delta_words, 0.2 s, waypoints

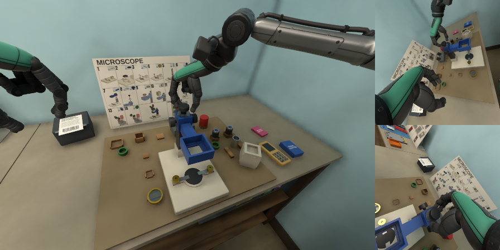R 4 207 364, 2 100 1, -83 1 56, 36, tips 15 22 124, 24 73 126, 6 72 126, -10 40 65, -22 40 58. L -240 142 195, -1 100 0, -57 0 -82, 39, tips 15 -20 124, 24 -73 126, 6 -74 126, -10 -40 66, -22 -39 59. Base. Head -14 26. Camera 439, 3 61 79, 100 -5 0

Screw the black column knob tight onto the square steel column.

R left 1 away 1 tipnear 1 ccw 26 close 1t500500500i500499500m500500500r500500501l500500501 L right 0t500500500i500500500m500500500r500500500l500500500 B500500500 E500500
